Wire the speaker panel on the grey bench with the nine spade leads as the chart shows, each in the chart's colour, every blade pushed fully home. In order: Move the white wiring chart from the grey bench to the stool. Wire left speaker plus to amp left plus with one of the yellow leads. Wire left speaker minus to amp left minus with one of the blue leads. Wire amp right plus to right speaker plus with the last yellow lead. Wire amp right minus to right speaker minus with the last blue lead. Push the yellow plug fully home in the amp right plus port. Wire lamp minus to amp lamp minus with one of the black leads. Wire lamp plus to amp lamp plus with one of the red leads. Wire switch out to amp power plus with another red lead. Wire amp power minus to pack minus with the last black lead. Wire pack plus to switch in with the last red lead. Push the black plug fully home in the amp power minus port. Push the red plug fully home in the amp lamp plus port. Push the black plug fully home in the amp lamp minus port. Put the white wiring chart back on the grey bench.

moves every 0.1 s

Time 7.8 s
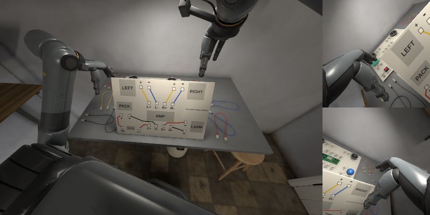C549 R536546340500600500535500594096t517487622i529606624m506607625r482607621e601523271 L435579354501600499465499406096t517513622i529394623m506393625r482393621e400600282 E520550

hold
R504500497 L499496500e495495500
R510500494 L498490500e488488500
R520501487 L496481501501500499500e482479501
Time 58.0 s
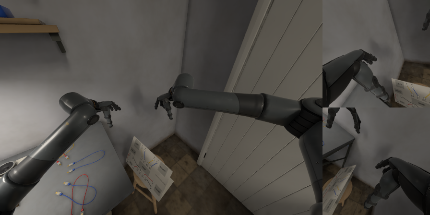C535 R503592369500600501441499581071t516487622i529605623m506544576r487540567e593544299 L435597364518597514499514401096t517513622i529394623m506393625r482393621e387595262 E500536

Lr502520501
Lr504551488
Lr505561459
Lr503542450
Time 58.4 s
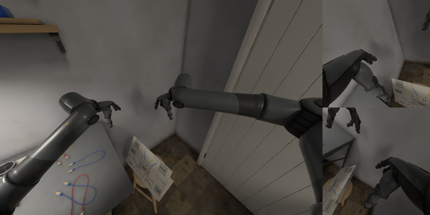C535 R503592369500600501441499581071t516487622i529605623m506544575r487540566e593544299 L435597364518597514499514401096t517513622i529394623m506393625r486446607e387595262 E500536

hold
hold
Lr500501494
Lr500499495
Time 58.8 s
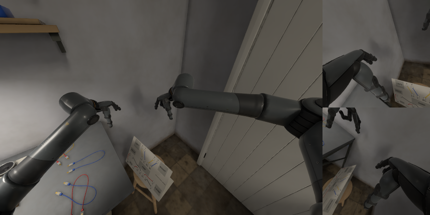C535 R503592369500600501441499581071t516487622i529605623m506544575r487540566e593544299 L435597364518597514499514401096t517513622i529394623m506393625r487461570e387595262 E500536

R499499499e499514502
Re499532503
Re497539503 Le500500500
Re494540502
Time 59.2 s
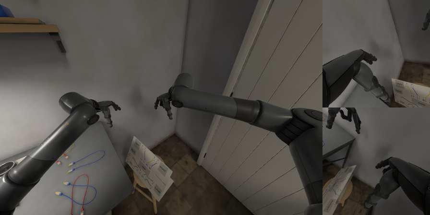C535 R503592369500600500441500581071t516487622i529605623m506544575r487540566e593555300 L435597364518597514499514401096t517513622i529394623m506393625r487459567e387595262 E500536

Re491541501
Re487540501
Re484539500
R499500500e480538499
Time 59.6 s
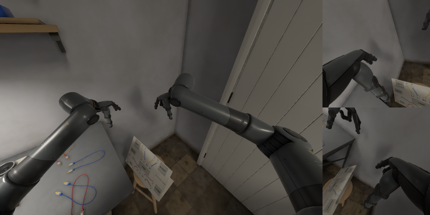C535 R503592369500600500441500581071t516487622i529605623m506544575r487540566e588572300 L435597364518597514499514401096t517513622i529394623m506393625r487459567e387595262 E500536

R500500500e480534498
Re487519499
hold
hold
